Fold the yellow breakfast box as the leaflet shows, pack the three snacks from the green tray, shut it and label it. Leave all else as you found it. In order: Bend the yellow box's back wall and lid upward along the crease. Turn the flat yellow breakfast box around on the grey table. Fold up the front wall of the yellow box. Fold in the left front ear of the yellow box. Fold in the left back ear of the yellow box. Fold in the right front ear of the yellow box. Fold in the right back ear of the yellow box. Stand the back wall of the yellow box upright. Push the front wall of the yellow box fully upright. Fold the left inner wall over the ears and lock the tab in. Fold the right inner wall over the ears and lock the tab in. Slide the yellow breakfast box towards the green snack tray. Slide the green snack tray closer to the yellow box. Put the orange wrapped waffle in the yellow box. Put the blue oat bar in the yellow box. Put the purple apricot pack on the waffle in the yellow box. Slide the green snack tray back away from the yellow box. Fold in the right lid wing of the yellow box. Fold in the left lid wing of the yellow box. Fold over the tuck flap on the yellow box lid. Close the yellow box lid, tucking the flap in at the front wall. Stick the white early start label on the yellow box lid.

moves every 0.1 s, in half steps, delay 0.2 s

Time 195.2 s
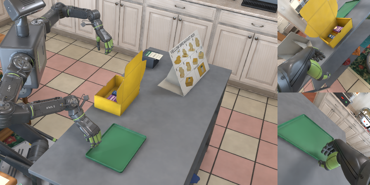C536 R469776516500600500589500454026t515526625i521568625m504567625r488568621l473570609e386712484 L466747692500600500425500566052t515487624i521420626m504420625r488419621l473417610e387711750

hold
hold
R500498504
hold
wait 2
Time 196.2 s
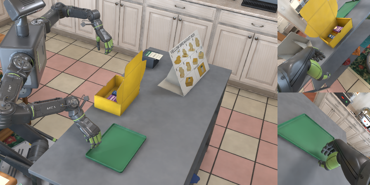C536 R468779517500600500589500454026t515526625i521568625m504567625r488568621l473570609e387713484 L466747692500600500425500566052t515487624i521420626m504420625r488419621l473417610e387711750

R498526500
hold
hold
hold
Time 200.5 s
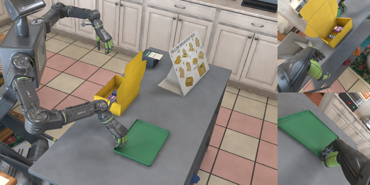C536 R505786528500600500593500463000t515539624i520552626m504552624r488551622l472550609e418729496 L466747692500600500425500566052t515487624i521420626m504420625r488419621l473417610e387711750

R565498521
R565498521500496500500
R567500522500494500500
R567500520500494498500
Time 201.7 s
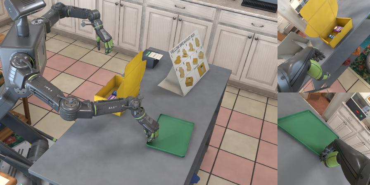C536 R540786540500600500596500472000t515539624i520552626m504552624r488551622l472550609e445732523 L466747692500600500425500566052t515487624i521420626m504420625r488419621l473417610e387711750

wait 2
Rt500508497i500496498m500499500r500499499
Rt500499500i500499500m500499500r500499500
Rt500498500i500502500m500502500r500502500l500502500
Rt500496500i500505500m500505500r500505500l500505500
Rt500490500i500514500m500512500r501511500l500514501
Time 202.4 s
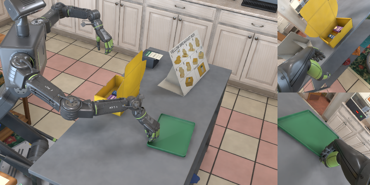C536 R541786540500600500596500472000t515537624i520552626m504552625r488551622l472550609e445732524 L466747692500600500425500566052t515487624i521420626m504420625r488419621l473417610e387711750

Rt500481500i500524500m500518500r500521501l500525500
Rt500486500i500522499r500517500
Ri500522498m500511501r499512500l500512499
Ri500514498l500504499
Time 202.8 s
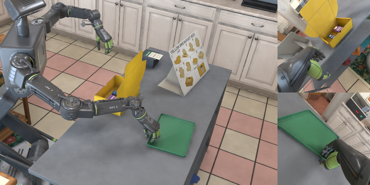C536 R541786540500600500596500472029t515523624i520568625m504567625r488567622l472569610e445732523 L466747692500600500425500566052t515487624i521420626m504420625r488419621l473417610e387711750

Ri501504500
R498488500i501494502m500504501r500501500
R498468500i500491502
R496442500i500493501m500501500
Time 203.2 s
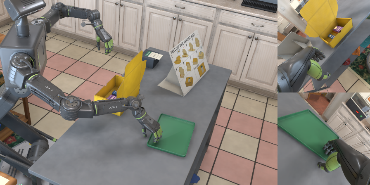C536 R541786540500600500596500472044t515519624i521584623m504572625r487574622l472576609e445732523 L466747692500600500425500566052t515487624i521420626m504420625r488419621l473417610e387711750

R492424502e499464486
R482414505500494498500m500499500
R466412508500486498500
R451416509500478498500
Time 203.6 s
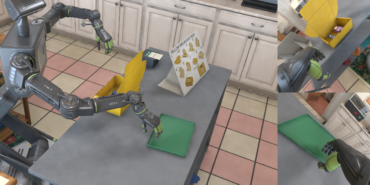C536 R540773540500600500596500472041t515519624i521575625m504575625r488575622l472577609e444726520 L466747692500600500425500566052t515487624i521420626m504420625r488419621l473417610e386711750

R443424509500472498500
R439430509500468498500
R437434509500466498500
R435434509500464496500
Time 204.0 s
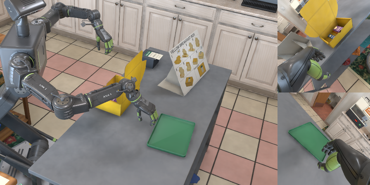C536 R531759542502600500599498486041t515519624i521575625m504574625r488575622l472577609e439722512 L466747692500600500425500566052t515487624i521420626m504420625r488419621l473417610e386711750

R435434509500464496500e460476462
R450448507500472498500
R476474505500486500500
hold
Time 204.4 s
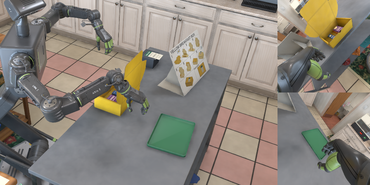C536 R518745544505600500599495512041t515519624i521575625m504574625r488575622l472577609e430718502 L466747692500600500425500566052t515487624i521420626m504420625r488419621l473417610e387711750

hold
hold
hold
R496496498
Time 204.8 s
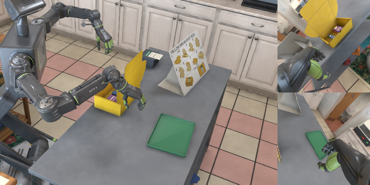C536 R515742545505600500598495518041t515519624i521575625m504574625r488575622l472577609e428716501 L466747692500600500425500566052t515487624i521420626m504420625r488419621l473417610e387711750

R496496498
R496496498
hold
hold
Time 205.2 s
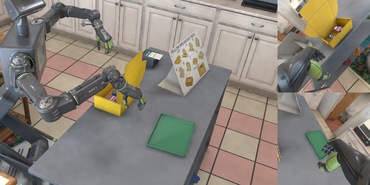C536 R515742545505600501598495518041t515519624i521575625m504574625r488575622l472577609e428716501 L466747692500600500425500566052t515487624i521420626m504420625r488419621l473417610e387711750

hold
B500503497
B500511487
B501523473
B502535459
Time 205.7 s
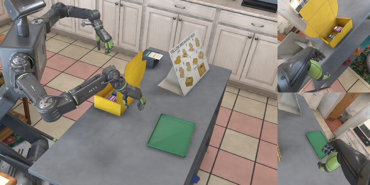C536 R514742544505600501598495517041t515519624i521575625m504574625r488575622l472577609e426716502 L466747692500600500425500566052t515487624i521420626m504420625r488419621l473417610e388711751

B503545448
B504552439
B505557432
B505559429
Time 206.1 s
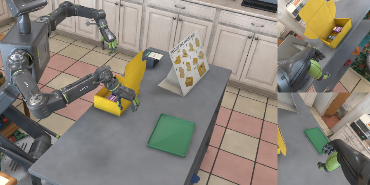C536 R504741542505600500600495504041t515519624i521575625m504574625r488575622l472577609e410716512 L475747694500600500434500575052t515487624i521420626m504420625r488419621l473417610e408711765

B505559430
B505556433
B505551439
B504543449
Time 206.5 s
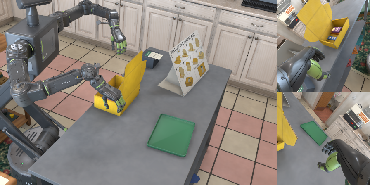C536 R487741540505600499598495483041t515519624i521575625m504574625r488575622l472577609e388716530 L490747695500600500452500588052t515487624i521420626m504420625r488419621l473417610e440711777

B502534460
B501522473
B500511487
hold
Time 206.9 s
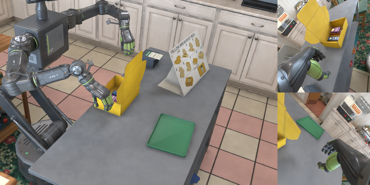C536 R477741541504600498595495471041t515519624i521575625m504574625r488575622l472577609e379716541 L501748694500600500463500593052t515487624i521420626m504420625r488419621l473417610e457711781

hold
hold
hold
hold
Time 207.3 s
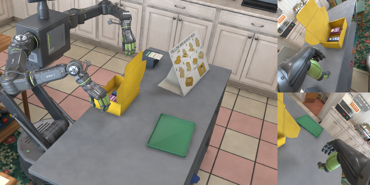C536 R474742540505600498595495468041t515519624i521575625m504574625r488575622l472577609e377716544 L501747693500600500466500594052t515487624i521420626m504420625r488419621l473417610e460711782

R500496504
hold
hold
Lt505501500i500495500m500495500r500495500l500497500
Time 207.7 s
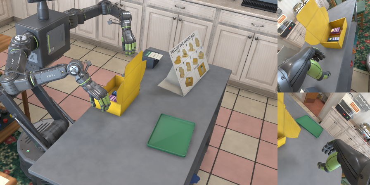C536 R474741541504600498595495468041t515519624i521575625m504574625r488575622l472577609e377716544 L502747693500600500466500594052t515487624i521420626m504420625r488419621l473417610e460711782

Lt516502500i500491501m500484501r500484500l501490497
Lt516501500i501484499m500484501r500484499l500486496
Lt515501499i502484498m500483500r499484498l497487495
Lt513500498i502484497m500483498r498484497l495489496
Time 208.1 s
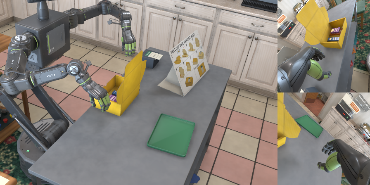C536 R474741541505600498595495468041t515519624i521575625m504574625r488575622l472577609e377716544 L502747693500600500466500594062t525488625i521413626m504410626r488409622l473411608e460711782

Lt512500498i502484496m500483497r497484496l495492496
Lt511500498i502484495m500483496r498484495l496492495
Lt510500497i502485493m500484494r498485493l498494496
Lt510500497i501488493m500484493r499485492l498493495
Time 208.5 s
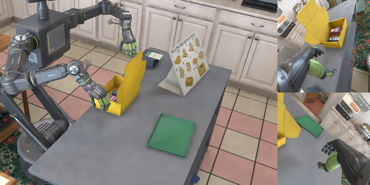C536 R474741541505600498595495468041t515519624i521575625m504574625r488575622l472577609e377716544 L502747693500600500466500594081t540489623i523394623m504391625r486391619l469397603e460711782

Lt509500497i501489493m500484492r499485491l498492494
Lt508500498i501488492m500486492r499488492l498493494
Lt508499497i501488491m500489493r499491494l498494494
Rt508493500i500508500m500509500r500509500l501505500 Lt509499496i501490491m500492495r499494496l498494494
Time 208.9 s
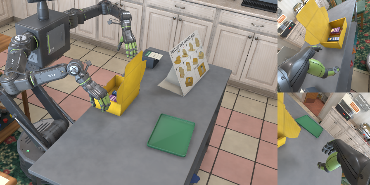C536 R474741541505600498595495468041t515519624i521575625m504574625r488575622l472577609e377716544 L502747693500600500466500594096t554489619i525375614m504367616r484369608l465387596e460711782

Rt515493500i500516500m500515501r500516501l503507499 Lt508499496i501491491m500495497r499495497l497493492
Rt515494500i500516500m500516502r500516500l501514497 Li501491491m500496498r500496497l498494494
Rt514497499i501516498m500517500r499516499l498514497 Lt503499499m500496498r500496496
Rt513499498i502516497m501517499r498516498l495513497 Lt503499499i500497496m500496498r500496496
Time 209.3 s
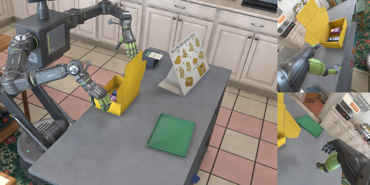C536 R474741540505600498595495468058t526513624i521586625m504585626r487586623l474582608e377716544 L502747693500600500466500594096t565488615i526362602m504357609r483360602l463379588e460711782

Rt512500498i502516496m501517498r498516497l495513495 Lm500496498l500500499
Rt511500498i502516495m500517497r498516496l496512494 Lt502499499m500496497r500498498l499499498
Rt511500498i502516494m500517496r499516494l496512493 Lt502500498m500495496l499498497
Rt510500497i501515493m500516494r499516493l496512492 Lt502500498m500496496
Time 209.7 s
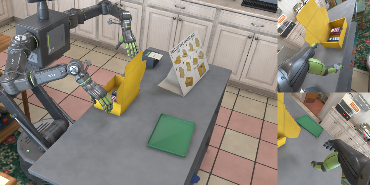C536 R474741540505600498595495468078t540512623i523604623m505604626r486604621l470598605e377716544 L502747693500600500466500594096t568487614i527357597m504352607r483356598l462377585e460711782

Rt510500497i501515492m500516493r499515492l496511492 Lt502500498l499497496
Rt509501497i501514491m500516492r499515491l497510492 Lt503500499
Rt508501497i501513491m500515492r499514490l498507492 Lt503499498
Rt508501496i501510491m500511493r499510492l498505494 Lt503500499l500501500
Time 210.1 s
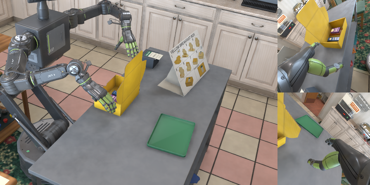C536 R474741541505600498595495468096t555511619i525626613m505628618r484627611l464616594e377716544 L502747693500600500466500594096t570486611i527357597m504347602r483355597l461375584e460711782

R498500500500498500500t508501496i501507493m500509495r499508494l499504495 L494502496498500500500t505499497l500501501
R492508500500486498500t506501497i501505495m500506496r499505496 L475518471490498495500t510498493l501502502
R486518497500472496500t503501499m500505497r499504496l499504495 L455536446482496491500t514496490
R486524495502464496500t502501499i501505495m500505496r500503497l498503495 L444544431478494491500t515495488
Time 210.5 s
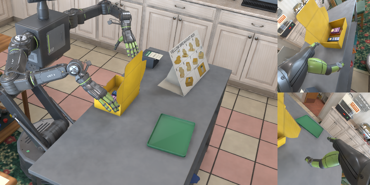C536 R474742541505600498595495470096t566513614i526636605m504644610r483641601l463621588e376717544 L501748692500600499465502594096t576485609i527357597m504347602r483355597l461376583e460712782

R488526493502464496500t502501498i500505494m500505496 L442546427478496491500t514494487
R490526493502464496500i500504494m500504496l498503496 L444546425476496491500t513494486
R492526494500464496500t502500499m500504497l499503496 L444546425476496491500t512493485
R496524494500464494500t503500499i500503496 L444546425476496491500t511493484
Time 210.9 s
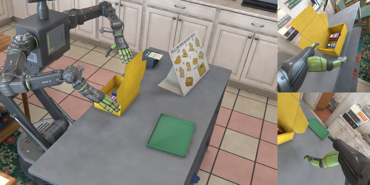C536 R472747539508600501600492495096t569514613i527643598m504650605r482645598l462623586e372720543 L490758676508598484463518591096t594479594i527357597m504347602r483355597l462377585e462716780

R498524496500466494500m500502499l500500499 L446546425476496491500t509493485
R498524496502466496500t504496499l500499501 L448544425477496489500t507494486
R500524496502464496500t505496500l501498502 L448542423477496489500t505494487e525588435
R504524496500464496500t507496498 L448540423477494489500t504495489
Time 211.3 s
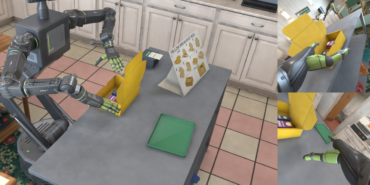C536 R471752538510599503598489518096t572513612i526644597m504653602r483645598l461625582e372722543 L480767661514594470462533586096t607471576i527357597m504347602r483355597l462377585e468724773

R506526496500464496500t512498492 L452542425478494491500t503495490
R508524496500464496500t514499487m500500499l500500501 L461548438480496491500t503496491
R510526499500464496500t514501486 L472554455486498493500t502496492
R514524501500464496500t512506486 L489550479t502496493
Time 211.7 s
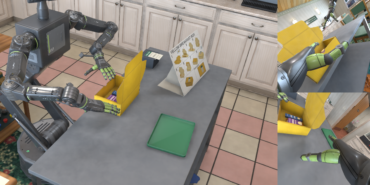C536 R473759537512599508588486546096t584509607i526645596m504654602r483645598l462623584e380727546 L469777642522586454462551577096t613464560i527357597m504347602r483355597l462377585e470750756

R522522501500466496500t511512485l499500500 L500542496502498500500t501497495e492516492
R546518504498474496500t510515484l499501499 L506534506506498502500
R562512507496484498500t509513484 L506528508510500503500t500498497i500502503l499500500
R546506506498492500500t508510484 L508534508512500505500i500504506l498502502
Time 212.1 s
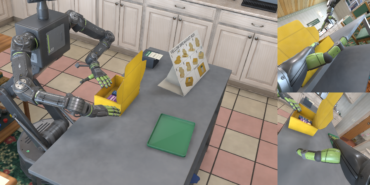C536 R476764536512598512575483564096t598516591i526645596m504653601r483645598l462624585e391728549 L467786637524584451462555575094t616460552i527355594m504347602r483355597l462377585e467756753

R516500503498498500500t507508486m500500501l500501499 L508540508514498509500t500499497i500504506m501502502r500500501l496505506
R500500498t505506487 L504538508t500499498i500507510m501504506r500504505l495505507
Rt504506489 L502538508i500511513r499504506l493505506
Rt503505490 Li500511513r499506507l495509510
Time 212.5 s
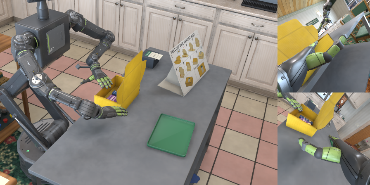C536 R485765538513598512569483570096t609531571i526645596m504654601r483645598l461624584e405725556 L468788637525585453464553576096t615458549i527350589m504344598r483353594l461374580e468756753

Rt502504492m500500499 Li501511513m501511512r500506507l497510511
Rt502503493m500500499 Li502511513m501508510r502508509l501508510
Rt501503495m500500499 Lm501507507r503507508l504508509
R504500500 Li502511513r504506506l506506507
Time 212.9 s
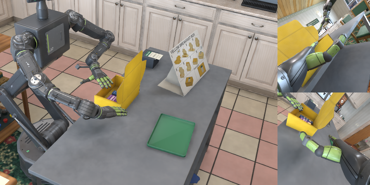C536 R484765537513598511569483570096t614537558i526645596m504653602r483645598l461625583e405725555 L468787637527584453464554576094t616457547i527352591m504344599r481355598l457376583e467756753

R506502500t500502497 Lt500499499i501512513m501500501r504502502l506503504
Li500510512m500496495r502498497
R504500500t501501497 Lt500500499i499509510m499495493r500497495l502502501
Rt501501497 Li498509511m497496493r497498496l498502502
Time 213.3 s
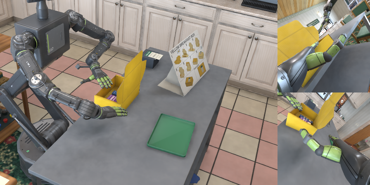C536 R485766537513598511569483570094t615540552i526645596m504653601r483645598l461625583e406725556 L468787637527584452464555576093t616457547i528353593m506344598r485357599l463376585e467756753

Rt501502497 Li497509511m496497494r495499499l495506506
R504498506 L502536508i496510513m496499498r495501502l494508509
R512498533500498500500t500501498 Lt500500501m497500500r496505506l494508509
R519500561502498500500 Li499511514m499502503r499504506l495507508
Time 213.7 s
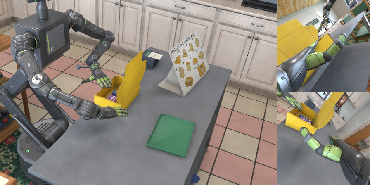C536 R485766537513598511569483570092t616542548i526645596m504653601r483645598l461625583e406725556 L468788637526584453464554576096t616457546i527350589m503339591r481352593l460374580e467756753

R510500573e465522482 Lt500499500i501511514m502504506r502504506l498506508
R493498566t500500501e451514475 Lt500500499i503511513m505505507r506505507l502506508
R468496546502504502500t500500501 Lt500501500i505511513m507504506r509510511l506508510
R446494529502506500500 Li505511513m507503503r509507508l508507509
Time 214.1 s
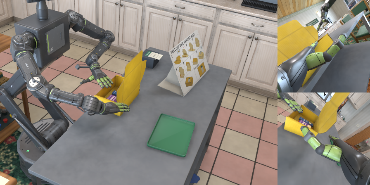C536 R487766549513598512568483571091t616543547i526645595m504653601r483645598l461625583e398729553 L468787637527584453465554576095t616456547i526352591m503342596r480352594l456375581e468756753

R438498529500510500500t500500499i502503495 Li503512513m505501501r506504505l508507508
R438498539500512500500t500500499i503504494 Li500511513m500501501r502504504l504507508
R445498555502516500500i504504494 Li497510512m495504504r496503502l499507508
R454496570502520500500i506504494 Lt500499499i493511513m493504505r491500500l494508508
